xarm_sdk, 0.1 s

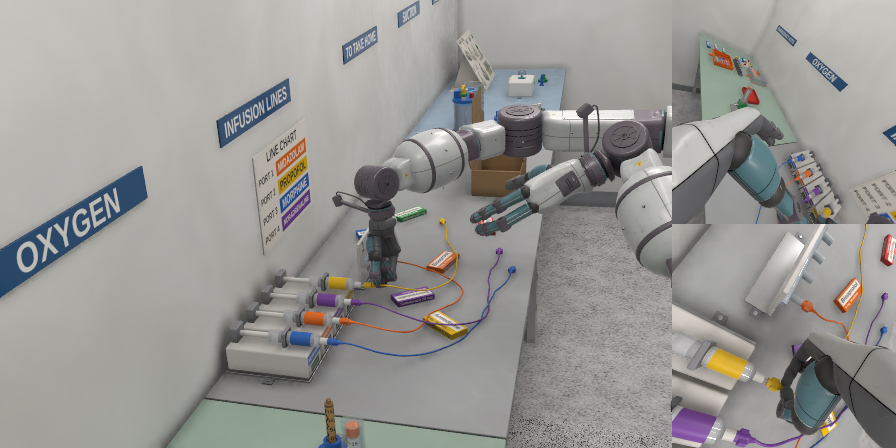R 899 32 78, 6 66 -75, -29 -70 -65, 0, tips 23 47 133, 28 66 136, 9 55 83. L 638 268 380, 75 -49 -44, -46 -87 18, 119, tips 21 13 152, 30 -130 154, 6 -130 154. Base. Camera 720 1640 907, 15 -91 -38, -99 -14 -7
right.set_servo_cartesian([899.0, 31.9, 77.9, -139.0, 8.4, -15.0])
right.set_gripper_position(0)
right.move_thumb(22.8, 46.7, 133.4)
right.move_index(27.6, 65.6, 135.7)
right.move_middle(8.6, 54.7, 83.0)
left.set_servo_cartesian([637.7, 267.8, 380.4, 157.4, -61.5, -8.0])
left.set_gripper_position(850)
left.move_thumb(21.4, 13.5, 151.9)
left.move_index(29.9, -129.6, 153.6)
left.move_middle(5.8, -130.1, 154.5)
base.move(0.0, 0.0, 0.0)

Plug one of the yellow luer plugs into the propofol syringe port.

right.set_servo_cartesian([904.0, 30.5, 77.9, -139.0, 8.3, -15.1])
right.move_thumb(24.1, 49.8, 131.7)
right.move_index(27.8, 62.2, 133.8)
right.move_middle(8.5, 54.8, 83.2)
left.set_servo_cartesian([638.0, 267.6, 380.2, 157.4, -61.5, -8.0])
base.move(0.1, 0.0, 0.0)
